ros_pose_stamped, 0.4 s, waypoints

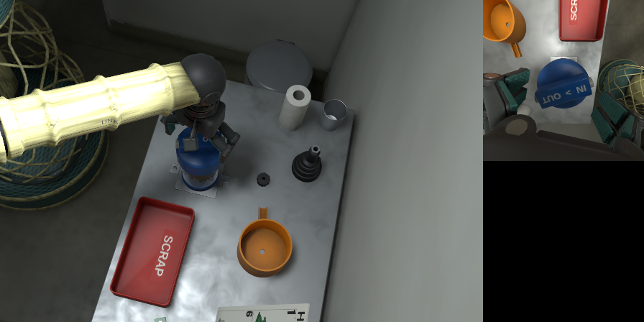R 779 -174 199, 0 0 -100, -99 13 0, 112. Base. Camera 961 -617 1213, -8 39 -92, 93 36 7
pose: {position: {x: 0.7787, y: -0.1741, z: 0.1992}, orientation: {x: -0.658, y: 0.753, z: 0.000, w: 0.003}}
gripper: {position: 0.1116}
base: {forward: 0.0000, left: 0.0000, turn_left: 0.000}

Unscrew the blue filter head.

pose: {position: {x: 0.7790, y: -0.1741, z: 0.1968}, orientation: {x: -0.311, y: 0.950, z: 0.000, w: 0.002}}
gripper: {position: 0.0716}
